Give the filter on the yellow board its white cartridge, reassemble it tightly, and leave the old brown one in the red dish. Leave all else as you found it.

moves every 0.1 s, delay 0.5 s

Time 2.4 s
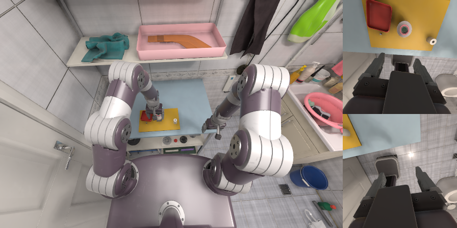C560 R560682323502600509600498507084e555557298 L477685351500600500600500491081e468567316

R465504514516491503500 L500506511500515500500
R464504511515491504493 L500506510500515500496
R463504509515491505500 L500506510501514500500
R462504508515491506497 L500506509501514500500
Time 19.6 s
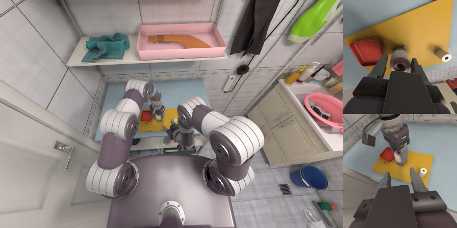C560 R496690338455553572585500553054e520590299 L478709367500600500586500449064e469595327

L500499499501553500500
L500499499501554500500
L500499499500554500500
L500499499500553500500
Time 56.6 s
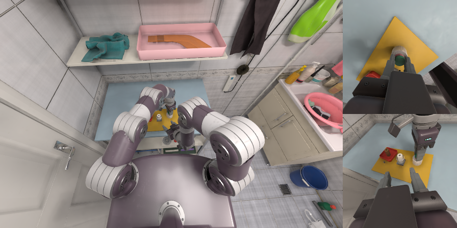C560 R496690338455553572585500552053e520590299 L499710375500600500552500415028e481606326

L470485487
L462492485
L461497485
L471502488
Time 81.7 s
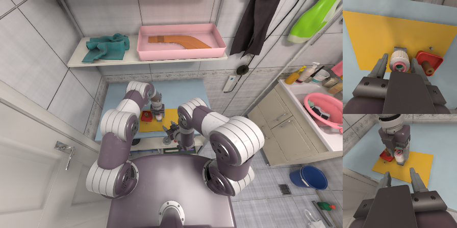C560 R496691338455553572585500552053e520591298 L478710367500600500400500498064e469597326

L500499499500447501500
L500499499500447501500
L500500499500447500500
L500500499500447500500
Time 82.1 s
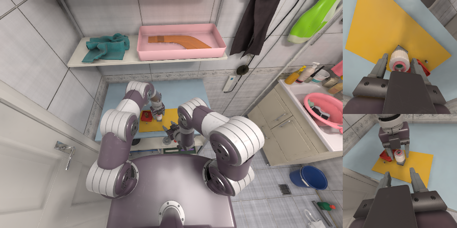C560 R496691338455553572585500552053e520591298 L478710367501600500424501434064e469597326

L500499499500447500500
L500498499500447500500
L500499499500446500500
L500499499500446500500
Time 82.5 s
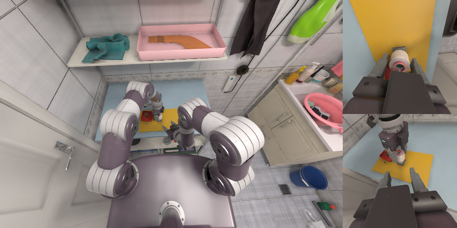C560 R496691338455553572585500552053e520591298 L478710367500600500495500400064e469597326

L500499499500447500500
L500499499500447500500
L501499499500447500500
L501499499500447500500
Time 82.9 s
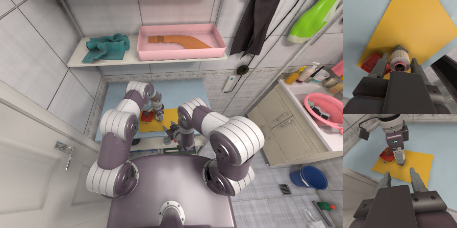C560 R496691338455553572585500552053e520591298 L478710367500600500562500421064e469597326

L500499499500447500500
L500499499500447500500
L500499499500447500500
L500499499500447500500
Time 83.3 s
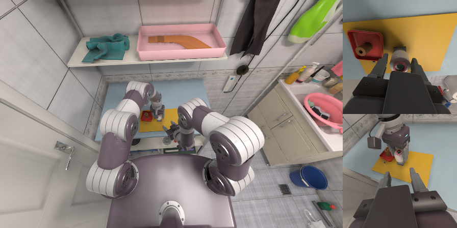C560 R496691338455553572585500552053e520591298 L478710367500600500600500501064e469597326

L500499499500447500500
L500499499500446500500
L500499499500447500500
L500499499500447500500
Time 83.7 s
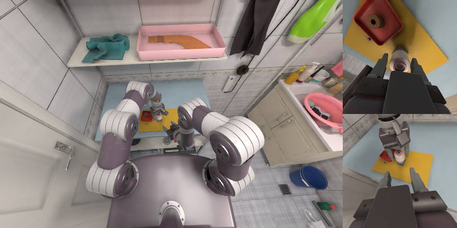C560 R496691338455553572585500552053e520591298 L478710367500600500575500566064e469597326

L500499499500447501500
L500499499500446501500
L501499499500448500500
L500499499500459500500
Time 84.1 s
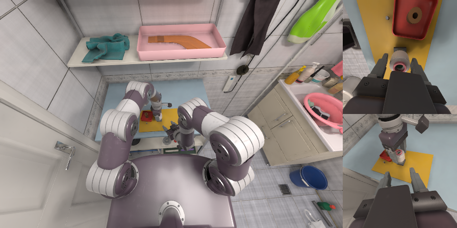C560 R496691338455553572585500552053e520591298 L478710367500600500494500600064e469597326

L500499499500471500500
L500499499500484500500
hold
hold
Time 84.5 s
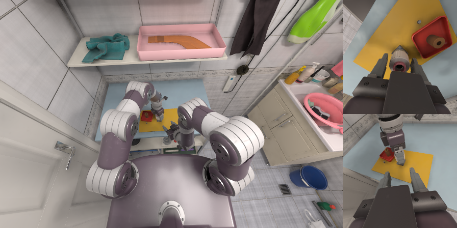C560 R496691338455553572585500552053e520591298 L478710367500600500424500565064e469597326

L500499499500500500460
L500499499500500500460
L500500499500500500460
L500500499500500500490
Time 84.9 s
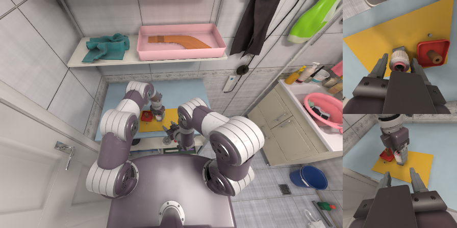C560 R496691338455553572585500552053e520591298 L478710367501600500409501541064e469597326

L500500499500503500490
L500500499501514500490
L500500499501528500500
L500500500500541500500
L500500500500549500500
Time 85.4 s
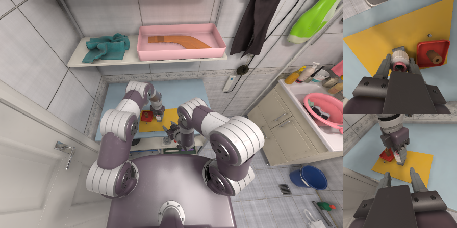C560 R496691338455553572585500552053e520591298 L478710367501600500409501541048e469597326

L500500499500552499500
L501500499500553499500
L501500499500553500500
L501500499500553499500
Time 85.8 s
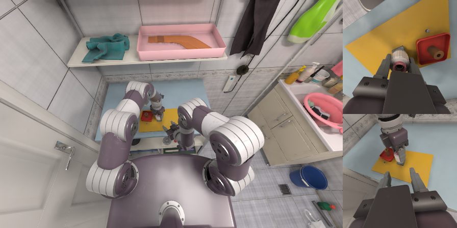C560 R496691338455553572585500552053e520591298 L478710367500600500420500559048e469597326

L501500499500552499500
L501500498500553499500
L501500498500553499500
L501500498499553500500
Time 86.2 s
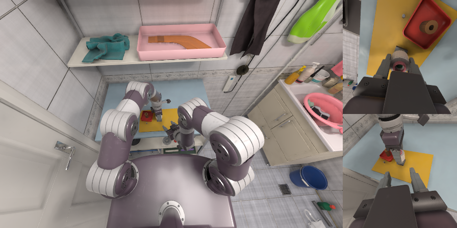C560 R496691338455553572585500552053e520591298 L478710367500600500484500599048e469597326

L500500498499553500500
L500500498499553499500
L500500498499553499500
L500500498500553500500
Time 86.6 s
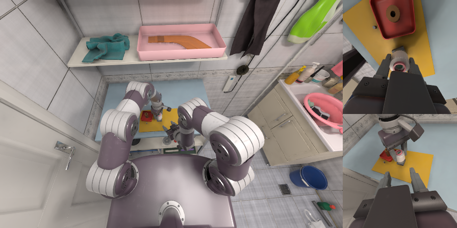C560 R496691338455553572585500552053e520591298 L478711367500600501568499573048e469597326

L500500497500553500500
L500500498499552500500
L500500498499553501500
L500500498500553500500
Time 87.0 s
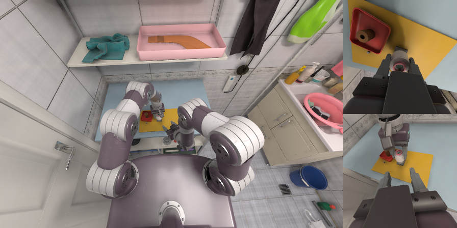C560 R496691337455553572585500552053e520591298 L478711368501600500600499502048e469597326

L499500498500553500500
L499500498500553500500
L499500498500553501500
L499500498500552501500
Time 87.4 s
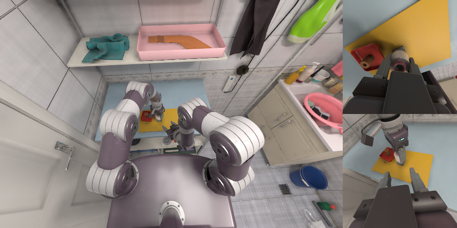C560 R496691337455553572585500552053e520591298 L478711368501600500578500437048e469597326

L499500499500547501500
L499500499500541500500
L499500499500535500500
L499500499500529501500
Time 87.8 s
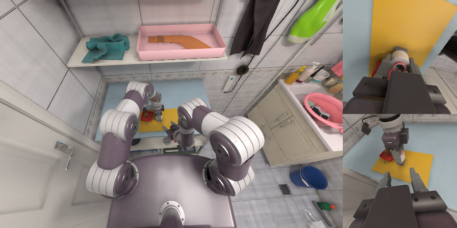C560 R496691338455553572585500552053e520591298 L478711367501600501498501400048e469597326

L499500499500523501500
L499500499500519500500
L500500498500512500500
hold
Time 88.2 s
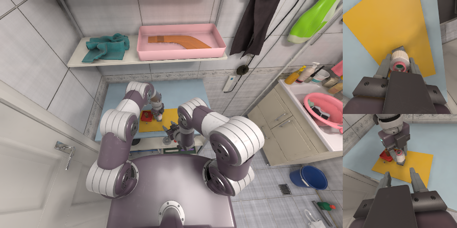C560 R496691338455553572585500552053e520591298 L478711367501600500436501423048e469598326

hold
L500500499500503500521
hold
hold
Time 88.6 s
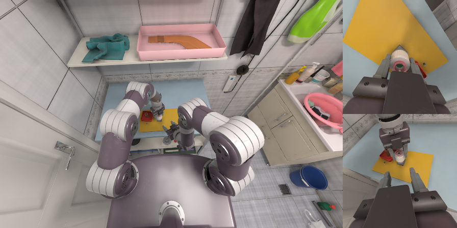C560 R496691338455553572585500552053e520591298 L478711367501600500417501444049e469598326

L500498500
L500496499
L500487499
L500476499500500500504
